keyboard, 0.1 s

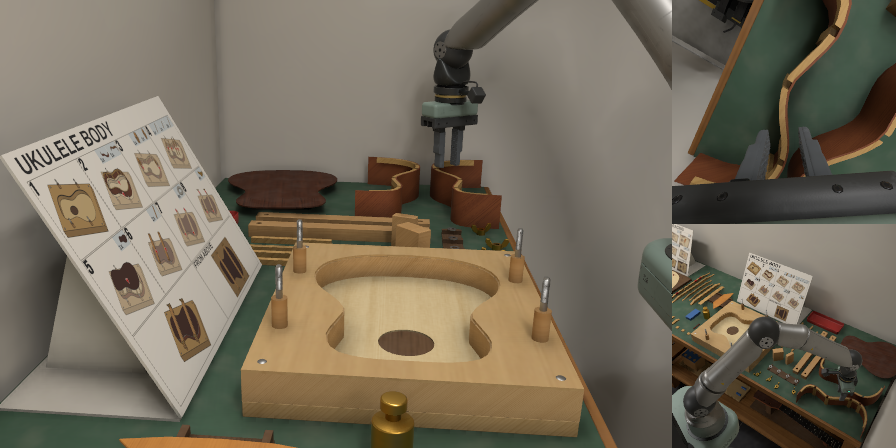R 234 305 1387, 1 100 0, -86 1 -50, 31. Base. Camera 398, 0 31 95, 100 -1 0

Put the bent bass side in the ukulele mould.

-
